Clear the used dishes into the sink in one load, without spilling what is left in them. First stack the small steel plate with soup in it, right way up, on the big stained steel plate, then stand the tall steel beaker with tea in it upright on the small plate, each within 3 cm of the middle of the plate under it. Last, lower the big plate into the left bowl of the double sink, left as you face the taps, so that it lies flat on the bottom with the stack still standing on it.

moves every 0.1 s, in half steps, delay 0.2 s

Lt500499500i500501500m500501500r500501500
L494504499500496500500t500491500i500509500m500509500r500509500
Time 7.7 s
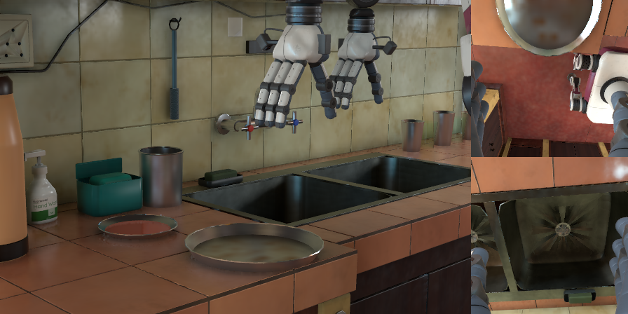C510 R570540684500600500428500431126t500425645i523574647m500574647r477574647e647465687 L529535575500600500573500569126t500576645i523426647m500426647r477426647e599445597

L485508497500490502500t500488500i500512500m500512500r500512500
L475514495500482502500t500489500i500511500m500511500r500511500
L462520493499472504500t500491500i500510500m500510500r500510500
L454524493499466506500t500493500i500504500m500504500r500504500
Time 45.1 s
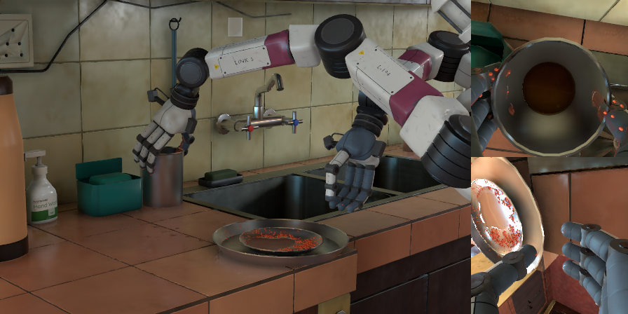C510 R553583628461584463562554558026t500477645i523521647m500521647r477521646e623517711 L461575683467589530567500574089t500556645i523450647m500449647r477453647e554510640

Lt500485501r500508500e474472454
L500500500i500510500e470476453
Lm500509500e469482455
Lt500485501e469486455
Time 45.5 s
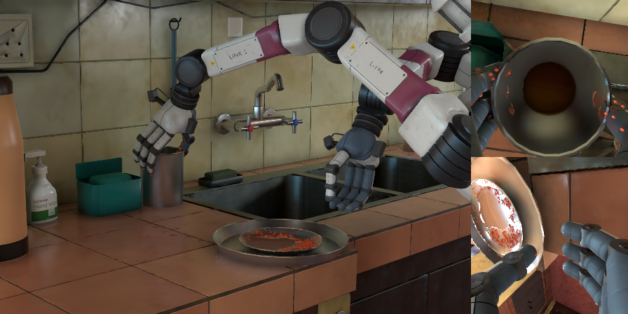C510 R553583628461584463561554558026t500477645i523521647m500521647r477521646e623517711 L461575683467589530567500574089t500556645i523450647m500449647r477453647e549503631

Lr500507500e466490454
Re500498498 Le467496456
Le469500459
Le465504456
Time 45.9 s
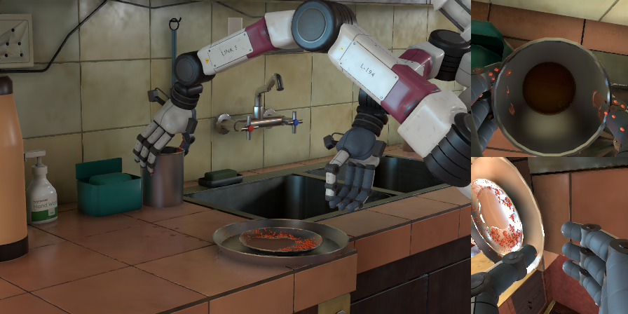C510 R553583628461584463561554558026t500477645i523521647m500521647r477521646e624517711 L461574683467589530567500574089t500556645i523450647m500449647r477453647e543500621

Le465508456
Le465512458
Le465514460
Le465518460
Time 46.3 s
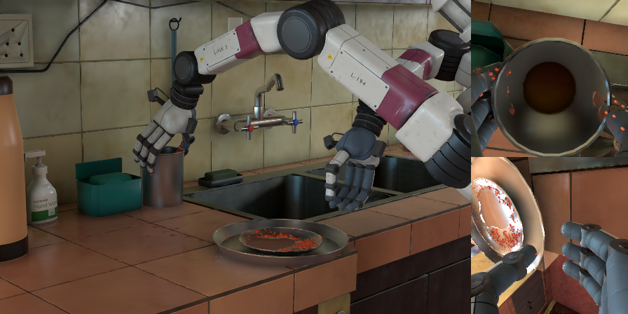C510 R553584628461584463561554558026t500477645i523521647m500521647r477521646e624517711 L461575683467589530567500574089t500556645i523450647m500449647r477453647e536501613

Re498504500 Le464526462
Le464530464
Le464536464
L500500500e467540466
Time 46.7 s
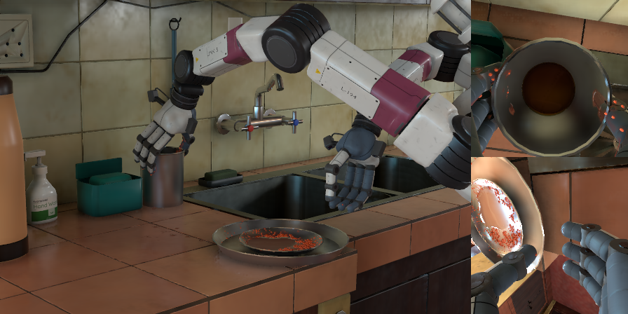C510 R552583628461584463561554558026t500477645i523521647m500521647r477521646e623517711 L461574683467589530567500574089t500556645i523450647m500449647r477453647e528505605

L498494500e479528478
R500502500 L498488500
L500472502
L504460497
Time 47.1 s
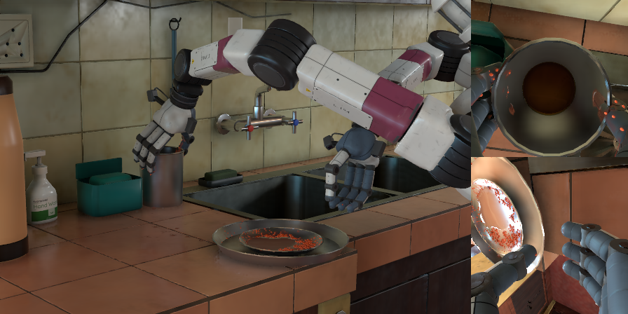C510 R552583628461584463561554558026t500477645i523521647m500521647r477521646e623517711 L461574683467589530567500574089t500556645i523450647m500449647r477453647e522512599

L505454495500502500500
L508460488500504500500
L516472476500508500500
L524482465500510500500
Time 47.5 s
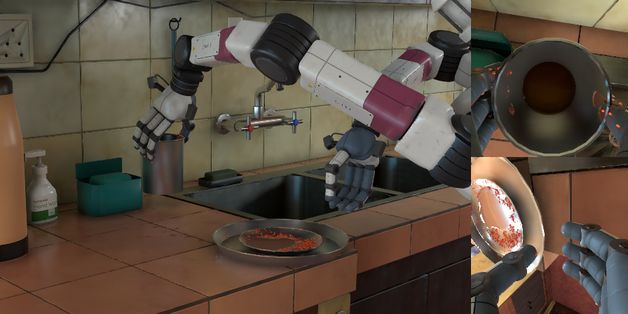C510 R552583628461584463561554558026t500477645i523521647m500521647r477521646e623517711 L461566682467589531568500573089t500556645i523450647m500449647r477453647e523509598

L531490451500514500500
L538496437500516500500e494488411
L548498425500520500500e494496397
L555500418500524498500e493514383
